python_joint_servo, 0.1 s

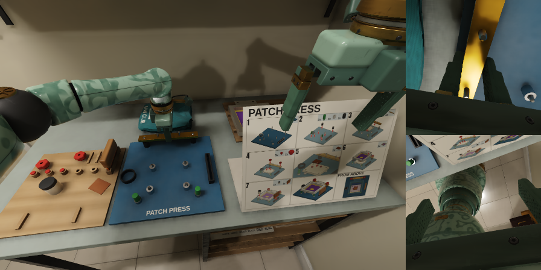R joints 141 47 -97 118 -96 120 -149, 375 -187 325, 0 -1 -100, 1 -100 1, 110. L joints 99 21 -100 68 121 -96 -5, 601 138 61, 0 1 -100, -99 -14 -1, 26. Torso joints 273. Base. Camera 175 2 490, 71 1 -71, 2 -100 0
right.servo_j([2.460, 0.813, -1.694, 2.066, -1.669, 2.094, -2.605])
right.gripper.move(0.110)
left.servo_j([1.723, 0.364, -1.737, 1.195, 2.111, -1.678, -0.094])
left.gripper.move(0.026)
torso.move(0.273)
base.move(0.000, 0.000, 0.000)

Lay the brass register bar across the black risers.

right.servo_j([2.460, 0.812, -1.694, 2.065, -1.669, 2.093, -2.604])
left.servo_j([1.714, 0.363, -1.737, 1.191, 2.103, -1.671, -0.099])
left.gripper.move(0.016)
